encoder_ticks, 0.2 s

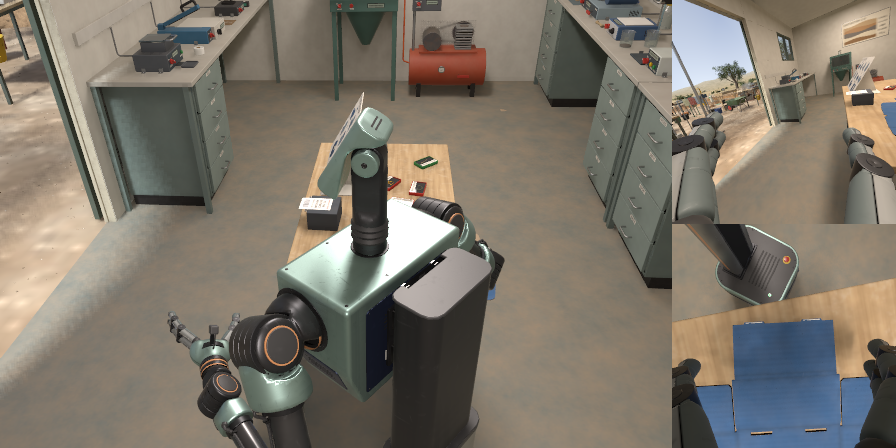R joints -10 41 119 58 -103 -7, 332 -306 845, -12 25 -96, 87 49 2, 126, tips 0 -95 132, 12 91 135, -12 91 135. L joints -35 12 138 68 -23 19, 433 149 1038, 88 -47 0, -46 -85 -27, 126, tips 0 75 145, 12 -74 147, -12 -74 147. Torso joints 723. Base. Camera -480 616 1955, 58 -59 -56, -72 -69 -4
1930,2514,3402,2703,878,1969,126,0,-95,132,12,91,135,-12,91,135,1651,2190,3622,2819,1792,2262,126,0,75,145,12,-74,147,-12,-74,147,723,0,0,2048

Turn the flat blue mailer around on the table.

1925,2494,3388,2680,883,1950,126,0,-93,134,12,91,136,-12,91,136,1651,2189,3621,2820,1792,2261,126,0,75,145,12,-74,147,-12,-74,147,724,0,0,2048
